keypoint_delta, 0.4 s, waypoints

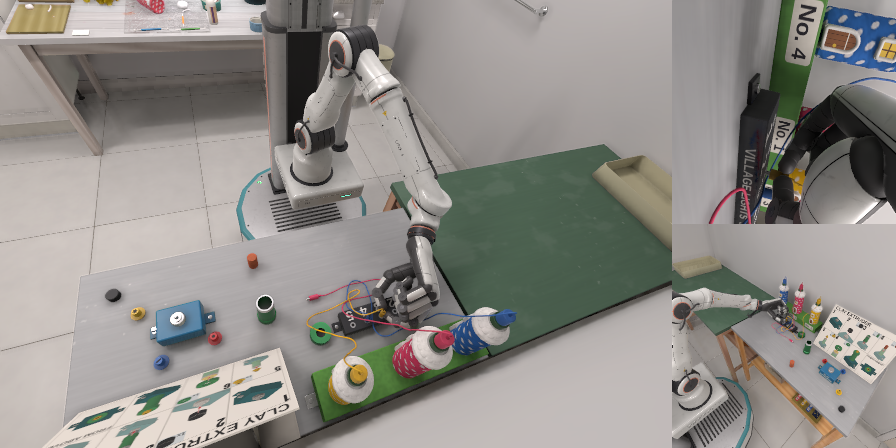R 190 657 221, -74 44 -51, 53 -9 -85, 0, tips 24 53 155, 26 78 157, 9 63 92, -14 60 82, -31 58 74. Base. Camera 698, 11 81 57, 99 -13 0

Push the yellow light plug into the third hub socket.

R500506500501500499501500499t503518491i504483490m500501498r500501498l500501499 B500500500
